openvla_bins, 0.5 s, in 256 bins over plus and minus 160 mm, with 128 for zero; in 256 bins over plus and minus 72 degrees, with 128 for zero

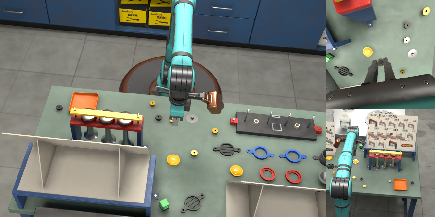R 45 45 1539, -6 64 77, 9 -76 64, 16. Camera 1374, 5 -64 -77

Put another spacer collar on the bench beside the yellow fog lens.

141 180 195 128 128 128 23
